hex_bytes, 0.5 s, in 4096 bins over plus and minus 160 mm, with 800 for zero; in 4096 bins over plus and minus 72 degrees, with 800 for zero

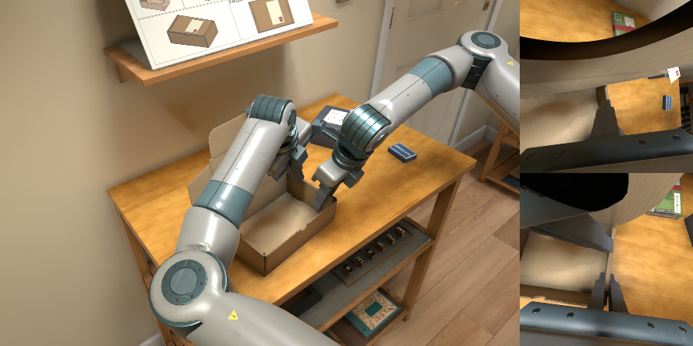R 124 634 684, -23 94 24, 72 0 70, 9. L 71 582 719, 23 88 42, 63 -46 62, 0. Base. Camera 668, -2 62 78, 100 3 0

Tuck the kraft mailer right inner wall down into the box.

7FD7FE7F6800800800EF57B67149A0800800800FFF800800800
